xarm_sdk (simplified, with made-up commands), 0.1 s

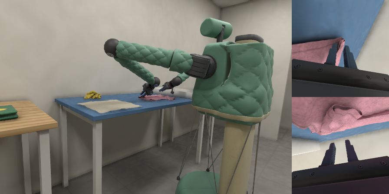R 673 -143 875, 87 0 -50, 0 100 0, 26. L 701 99 837, 76 0 -64, 64 0 76, 18. Base. Camera -431 1152 1040, 71 -69 -14, -69 -72 4
right.set_servo_cartesian([672.6, -142.5, 874.9, -179.9, 60.0, -179.8])
right.set_gripper_position(204)
left.set_servo_cartesian([701.2, 98.7, 837.4, 130.1, 0.2, 90.1])
left.set_gripper_position(141)
base.move(0.0, 0.0, 0.0)

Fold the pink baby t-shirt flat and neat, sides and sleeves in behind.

right.set_servo_cartesian([659.9, -141.9, 878.3, -179.8, 55.2, -179.6])
right.set_gripper_position(227)
left.set_servo_cartesian([696.8, 98.5, 844.0, 130.1, 0.2, 90.1])
